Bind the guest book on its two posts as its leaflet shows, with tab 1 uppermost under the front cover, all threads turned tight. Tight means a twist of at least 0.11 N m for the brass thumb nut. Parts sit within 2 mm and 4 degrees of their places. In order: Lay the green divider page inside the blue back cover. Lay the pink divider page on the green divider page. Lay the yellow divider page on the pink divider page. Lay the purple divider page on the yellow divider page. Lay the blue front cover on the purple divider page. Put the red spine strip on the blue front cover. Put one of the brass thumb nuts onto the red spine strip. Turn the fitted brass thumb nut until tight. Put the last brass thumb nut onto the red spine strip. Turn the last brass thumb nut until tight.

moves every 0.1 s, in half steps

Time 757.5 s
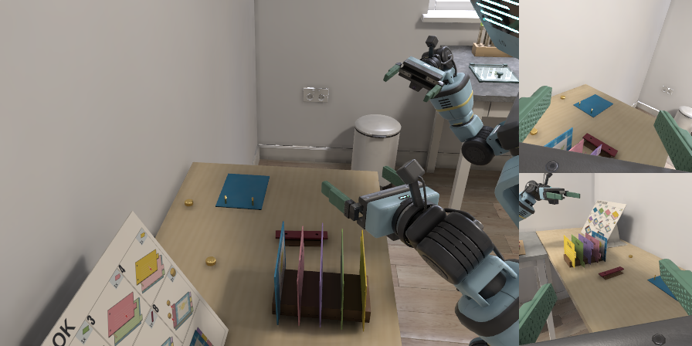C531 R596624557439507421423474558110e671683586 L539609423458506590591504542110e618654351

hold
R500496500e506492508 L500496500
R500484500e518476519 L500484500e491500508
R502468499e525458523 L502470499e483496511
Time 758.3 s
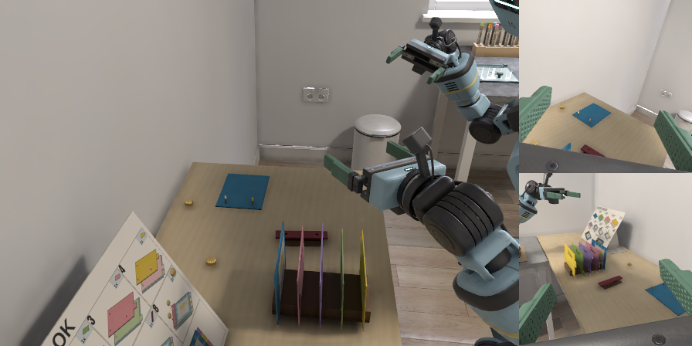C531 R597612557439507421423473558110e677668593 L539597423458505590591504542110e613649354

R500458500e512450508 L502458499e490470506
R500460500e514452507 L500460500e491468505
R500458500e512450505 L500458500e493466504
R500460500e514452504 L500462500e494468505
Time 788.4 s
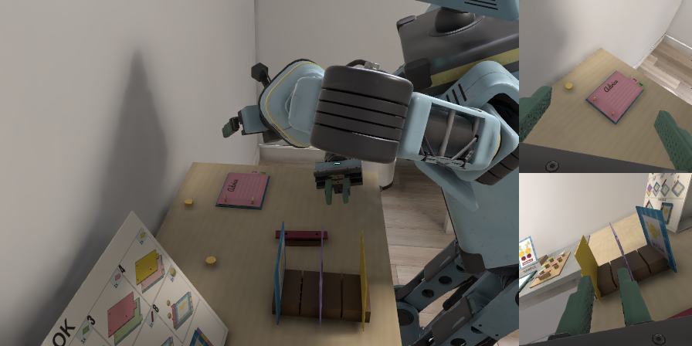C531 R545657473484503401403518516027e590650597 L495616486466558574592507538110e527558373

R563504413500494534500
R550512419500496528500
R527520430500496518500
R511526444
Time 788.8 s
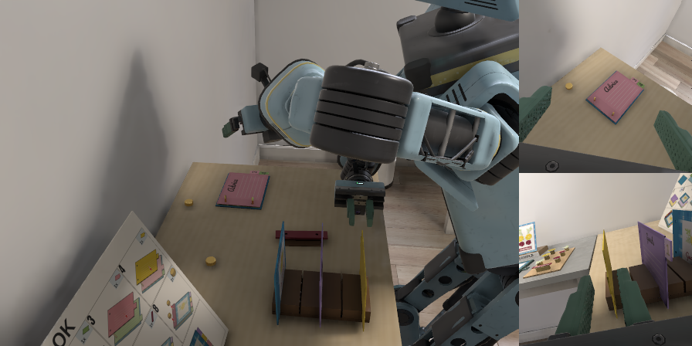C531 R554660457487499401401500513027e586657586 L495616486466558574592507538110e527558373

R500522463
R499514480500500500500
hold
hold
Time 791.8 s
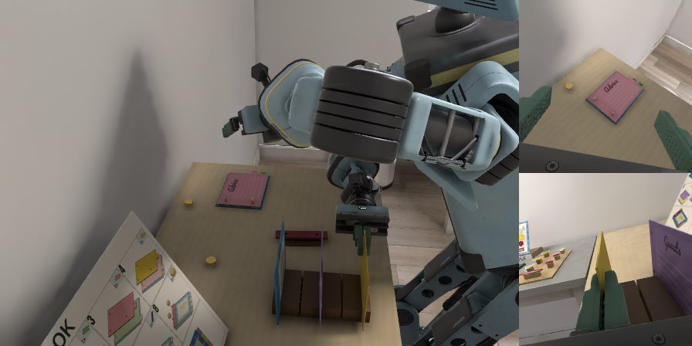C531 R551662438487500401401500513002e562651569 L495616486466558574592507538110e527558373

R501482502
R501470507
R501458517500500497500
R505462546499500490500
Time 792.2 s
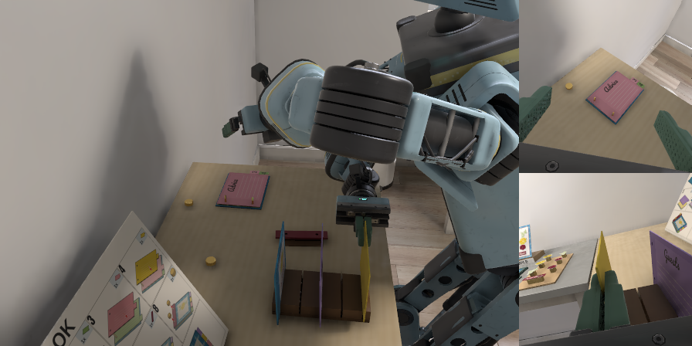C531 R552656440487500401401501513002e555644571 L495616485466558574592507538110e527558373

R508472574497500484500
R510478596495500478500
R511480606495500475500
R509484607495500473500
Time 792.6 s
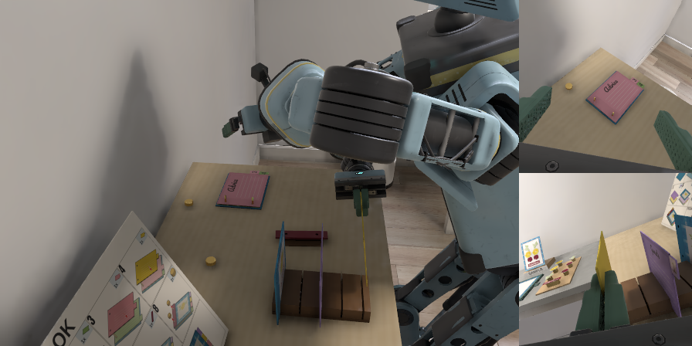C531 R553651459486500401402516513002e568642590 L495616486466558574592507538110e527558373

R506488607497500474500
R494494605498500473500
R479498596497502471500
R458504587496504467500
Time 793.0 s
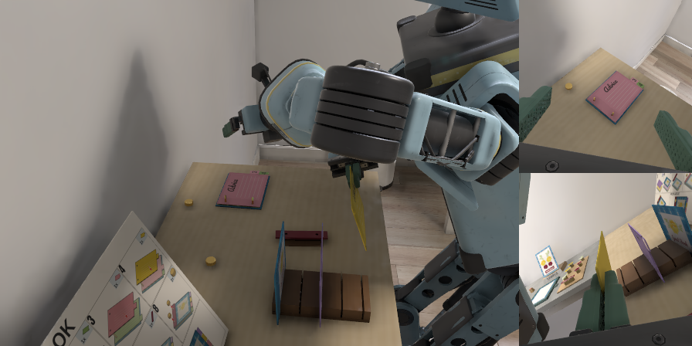C531 R551649482486502401408537513002e595644604 L495616486466558574592507538110e527558373

R443512582499506464500
R431516576500506463500
R425518573502506462500
R423518573502508462500
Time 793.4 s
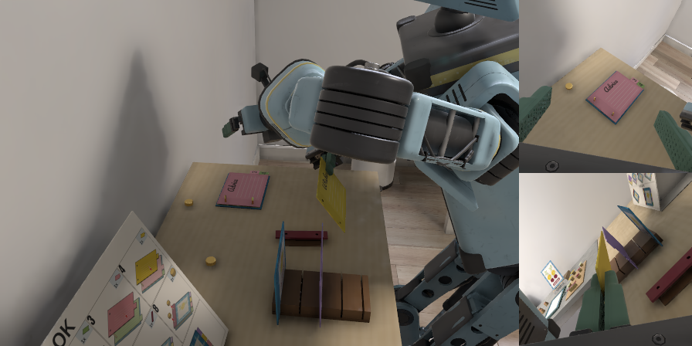C531 R537653499484507402422561517002e598638609 L495616485466558574592507538110e527558373

R425518573502508462500
R424520574502508462500
R424520574502506462500
R425520573502506462500e464476504
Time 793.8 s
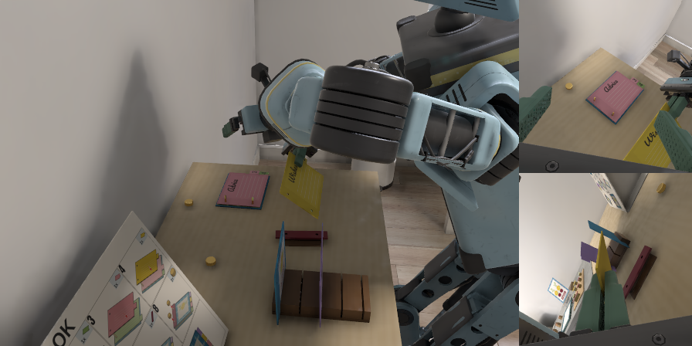C531 R521657515482514403444580522002e593633611 L495616486465558574592507538110e527558373

R425520573502508462500e459476501
R424520574502508462500
R425520573502506462500
R427520572503506463500
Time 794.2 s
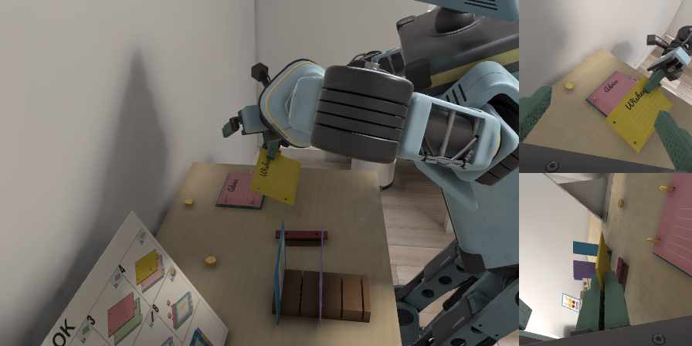C531 R504662531482521404470592525002e583629610 L495616486465558574592507538110e527558373

R427520572503506463500
R429520570503506463500
R435518565503506466500
R450512550502506475500
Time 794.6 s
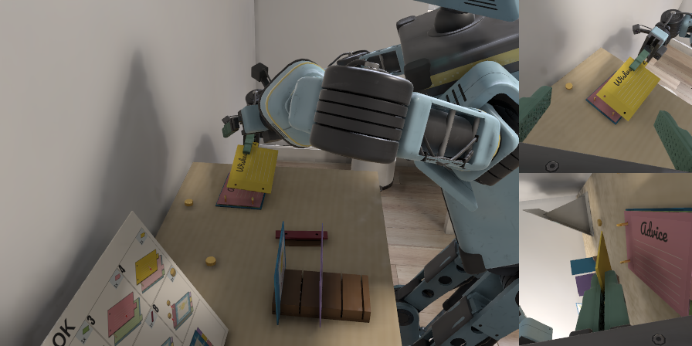C531 R489666545485527405497596528002e570627604 L495616486465558574592507538110e527558373

R469508531500504484500
R486504514501502492500
R495502504
hold
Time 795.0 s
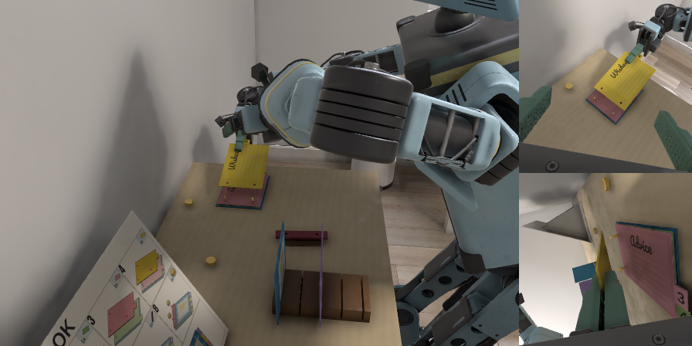C531 R485667550486529405505596529002e566626601 L495616486466558574592507538110e527558373

hold
R500502497
R498504491
R496508483498500501500
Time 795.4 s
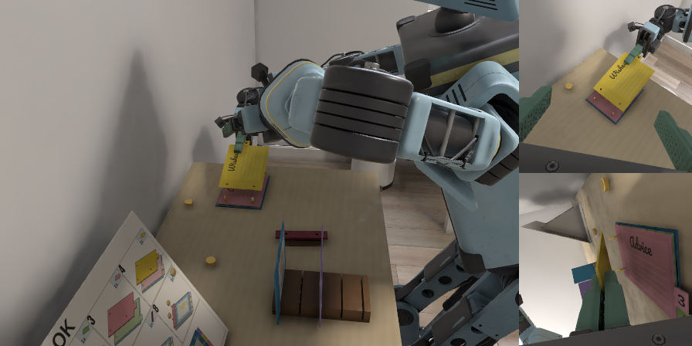C531 R484668548485529405505596529002e566626600 L495616486466558574592507538110e527558373

R495510475
R495512473
R495512475
R498516486
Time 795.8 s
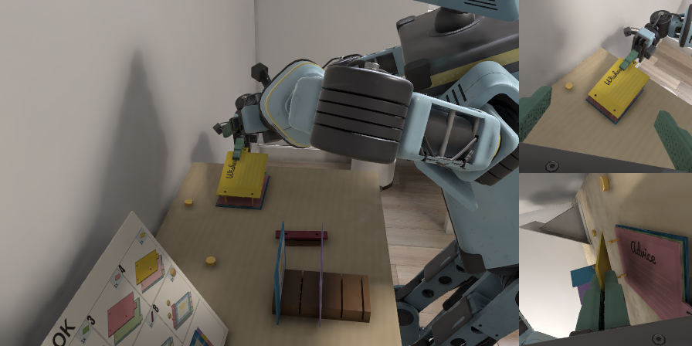C531 R483670543485529405504596528002e564628598 L495616485466558574592507538110e527558373

R499518496
R499518498
R499520498
R500514500
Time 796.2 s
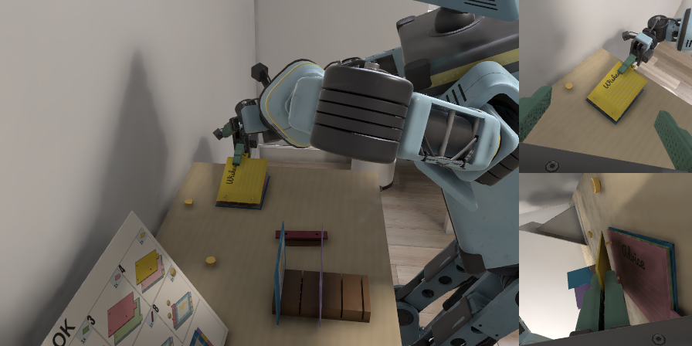C531 R483674543485529405504596528002e563630596 L495616486466558574592507538110e527558373

R500506500
R500502500
hold
hold
R500500500500500500518
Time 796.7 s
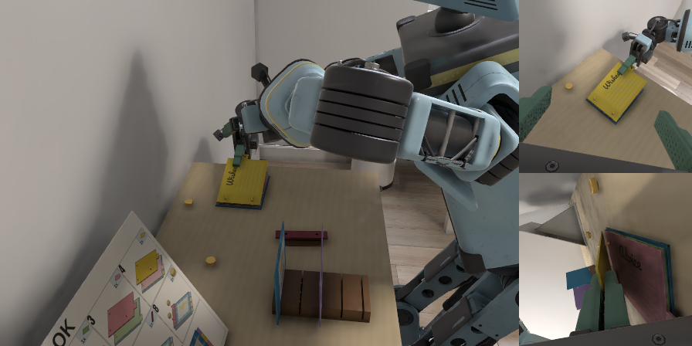C531 R483675543485529405504596528002e563631596 L495616486466558574592507538110e527558373

hold
hold
hold
R500500503500500500540
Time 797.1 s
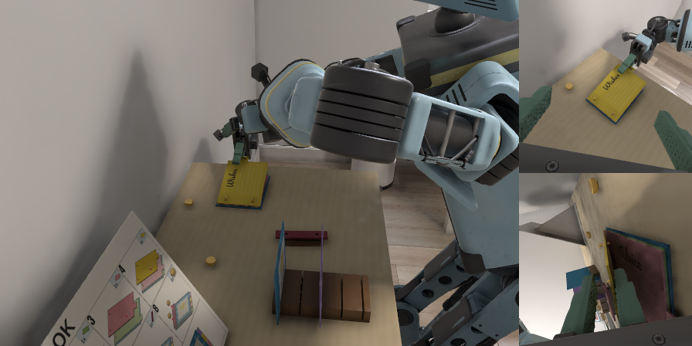C531 R483675543485529405504596528020e563631596 L495616486466558574592507538110e527558373

R502500509500500500540
R504498517500500500528
R505500527
R505500535
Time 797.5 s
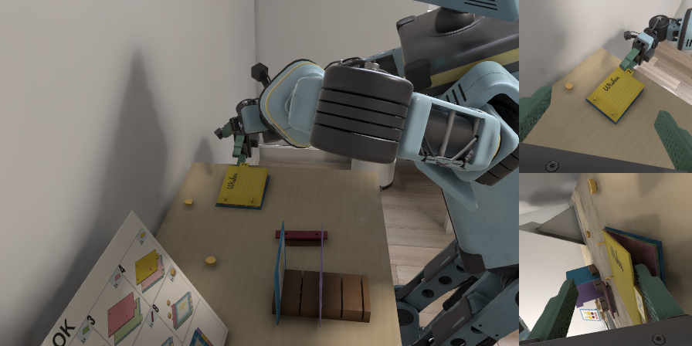C531 R484675545485529405504596528062e564630596 L495616485466558574592507538110e527558373

R507500539
R507494539500500503500
R506486532501498504500
R504466517503496513500
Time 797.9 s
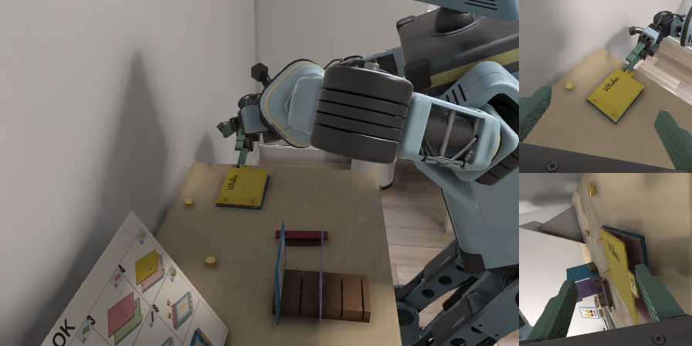C531 R485673554485529405503596529062e565629598 L495616486466558574592507538110e527558373

R501440502504494523500
R506428485504492530464e524470535
R511430467505490535500
R522448448504492536500
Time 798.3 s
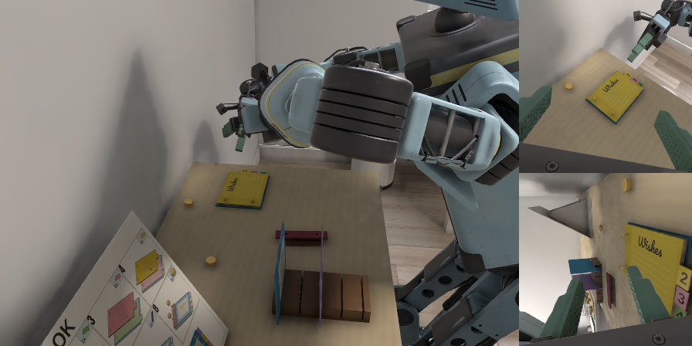C531 R486660551485528405481593531039e569624605 L495616486466558574592507538110e527558373

R532474432501492536500
R539490423500494537500
R543498417500494537500
R546502415500494537500
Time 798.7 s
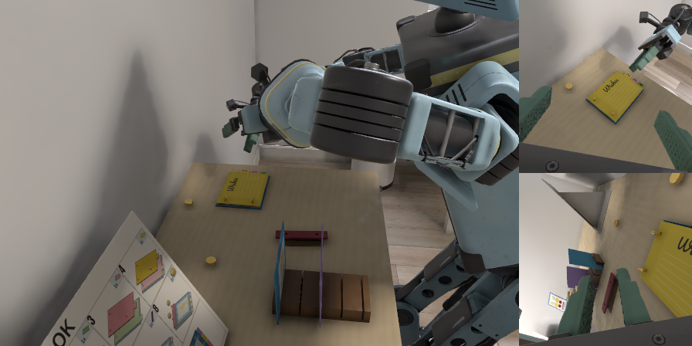C531 R495656535482524405454584530026e577627608 L495616486466558574592507538110e527558373

R546504412497494537500
R547504413497494537500
R547504413500494537500
R546502415500494537500
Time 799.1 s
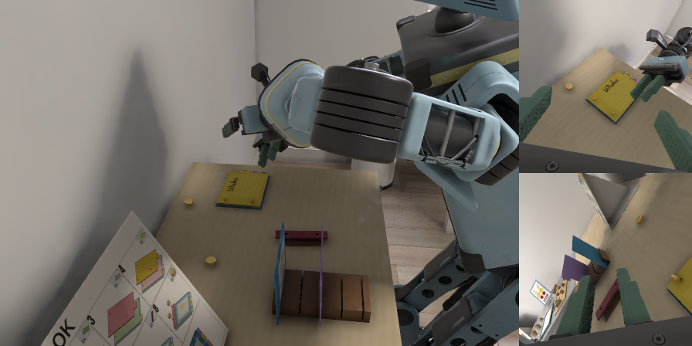C531 R505656516480517404432568526026e582634607 L495616486466558574592507538110e527558373

R546502412497494537500
R546504412498494535500e504534476
R547502413500494537500e499534474
R547502413500494537500e500538469
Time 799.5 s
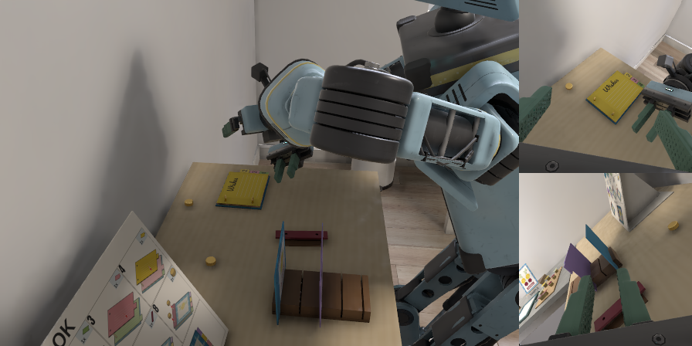C531 R515657497481510402414547522026e584642602 L495616486466558574592507538110e527558373

R549504412498492535500e500542463
R547502413500492537500e498540457
R547506413500494537500e497540456
R547504413498494535500e495538454
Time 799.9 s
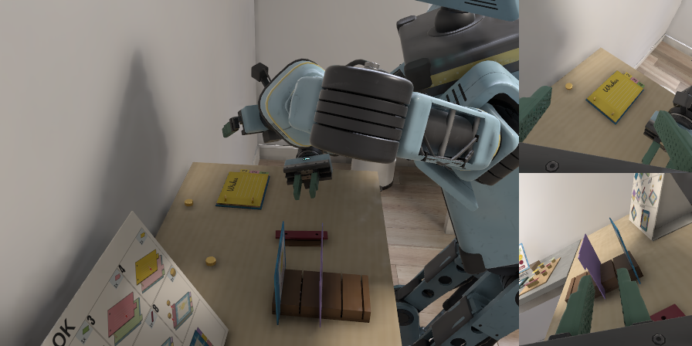C531 R526657478484504401404521517026e583651593 L495616486466558574592507538110e527558373

R546506415498494535500e494538450
R535510421498496528500
R519520432499498517500
R506524448501498507500
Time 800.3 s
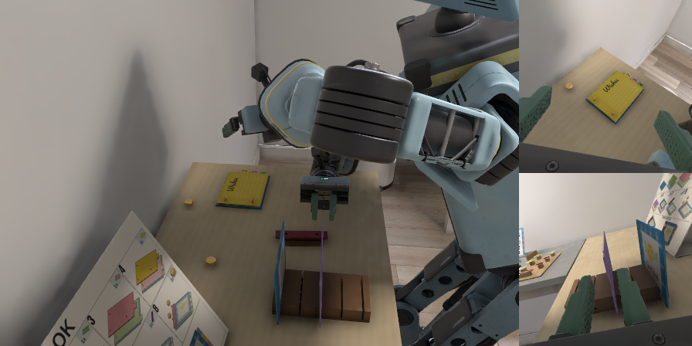C531 R534659463486499401401502514026e582659581 L495616485466558574592507538110e527558373

R499520464
R497514481
R499508493
hold
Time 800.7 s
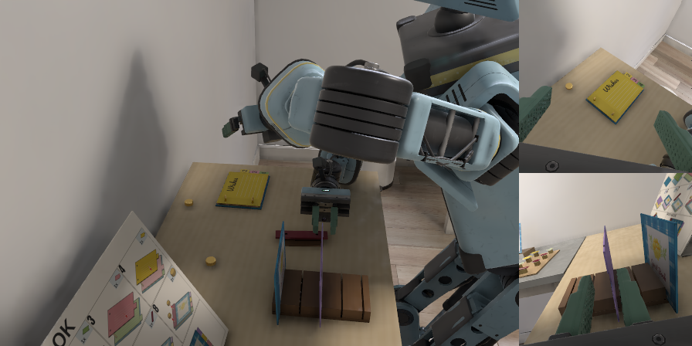C531 R534663456487499401401500513026e581661576 L495616486466558574592507538110e527558373

hold
hold
R499500493
R497500484
R496500470
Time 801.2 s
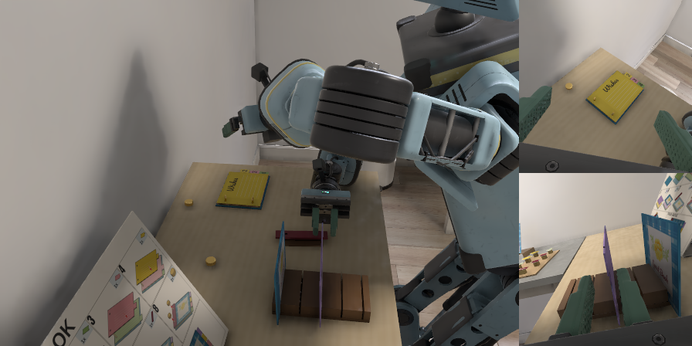C531 R534663454487499401401500513026e580661575 L495616486466558574592507538110e527558373

R492500457
R490500451501502502500
R493500454
R495500465
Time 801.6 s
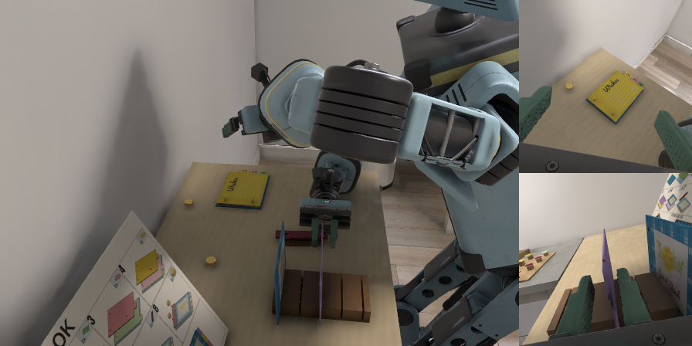C531 R532663444486500401401499514026e575661568 L495616485466558574592507538110e527558373

R496502477
hold
R500500497
hold
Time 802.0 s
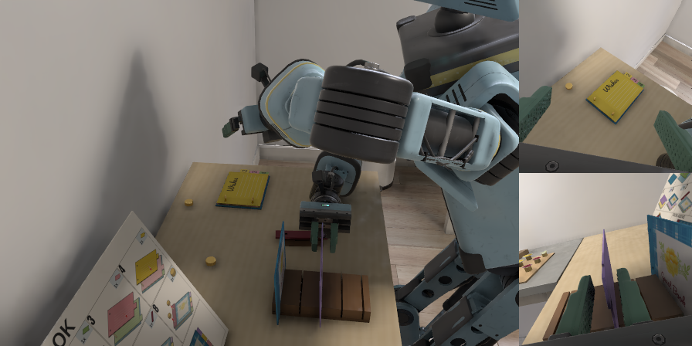C531 R532663442486500401401499514026e573661566 L495616486466558574592507538110e527558373

R500500500500500500474
hold
hold
hold
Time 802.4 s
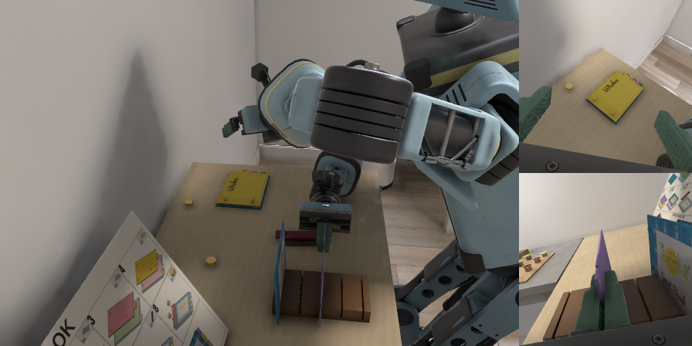C531 R532663442486500401401499514002e573661566 L495616486466558574592507538110e527558373

hold
hold
R500492500
R500482503
R501468507499500498500
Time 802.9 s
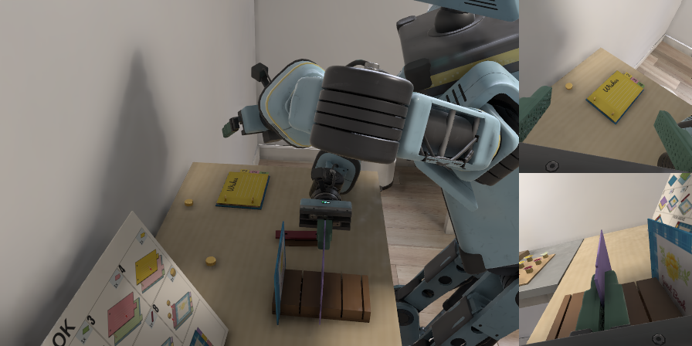C531 R532660442486500401401500514002e571660567 L495616485466558574592507538110e527558373

R501458517499500496500
R505460546499500490500
R508470574497500484500
R510478596496498480500
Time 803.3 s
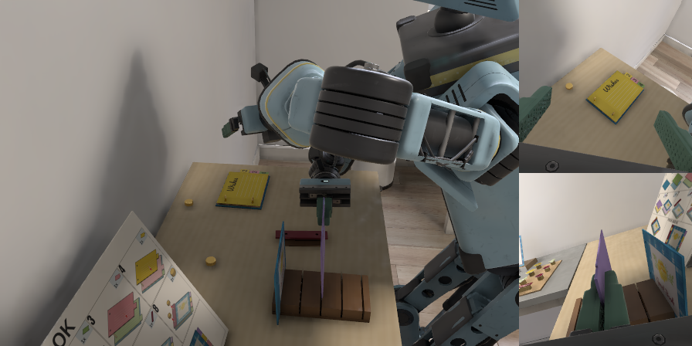C531 R533653454486500401401509514002e568652578 L495616485466558574592507538110e527558373

R511482606495498475500
R509484607495500475500
R506488607495500473500
R497492602497502471500
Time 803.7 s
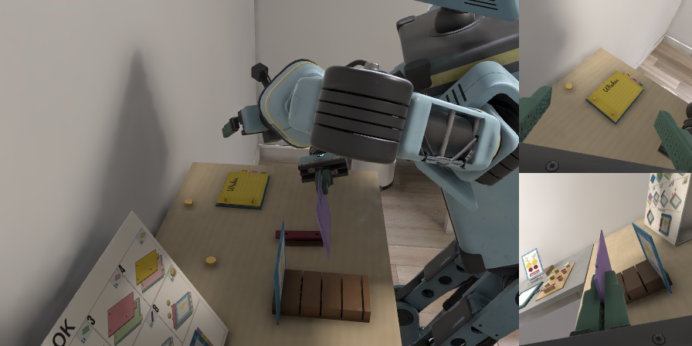C531 R534650477486501401405529513002e583649594 L495616485466558574592507538110e527558373

R486496595497502471500e544468552
R473504586497504469500
R459510579499504464500
R451516572500506463500
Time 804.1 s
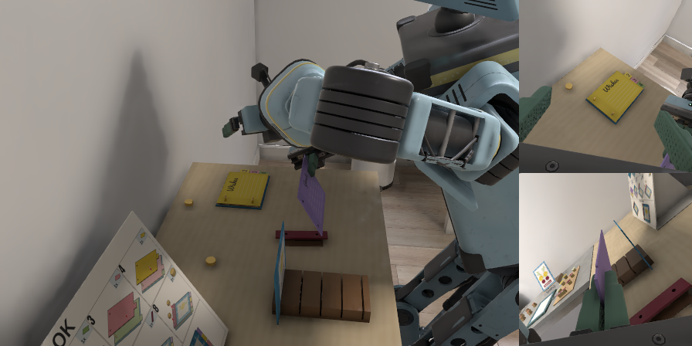C531 R527651496484504401416552516002e590642604 L495616485466558574592507538110e527558373

R447518571502506462500
R446520569502506462500
R446518569502506462500
R444520570502508462500
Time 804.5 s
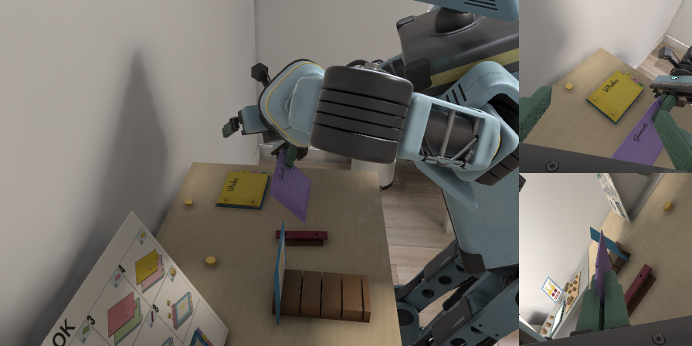C531 R516655509482510402432571520002e588636607 L495616486466558574592507538110e527558373

R446520569502506462500
R447520568503506463500
R446520569503506463500
R449520569502506462500
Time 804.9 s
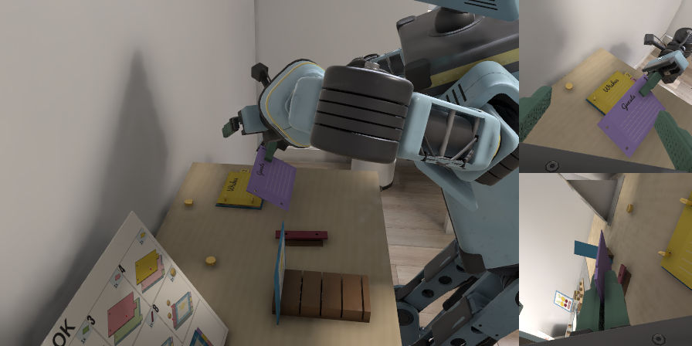C531 R504660524482518403456586524002e583631608 L495616486465558574592507538110e527558373

R449518569502506462500
R446520569502508462500
R447520568502508462500
R450520565503506463500
